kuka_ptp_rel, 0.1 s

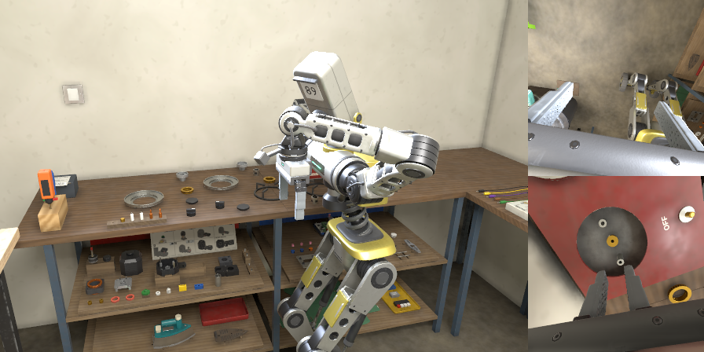R joints 93 126 -76 44 -104 100 107, -101 -759 142, 0 0 -100, 19 98 0, 23. L joints 0 124 25 106 131 -101 28, 321 346 344, 0 0 -100, 0 -100 0, 110. Torso joints 377. Base. Camera 650 1276 789, -25 -90 -35, -96 27 1

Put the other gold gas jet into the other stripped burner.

R: PTP_REL {A1 0.01, A2 -0.18, A3 -0.05, A4 -0.40, A5 -0.02, A6 -0.08, A7 -0.20}
L: PTP_REL {A1 0.01, A2 0.10, A3 0.07, A4 0.06, A5 0.08, A6 0.02, A7 0.09}
SET_base({forward 27.3, left 0.1, turn_left 0.04})
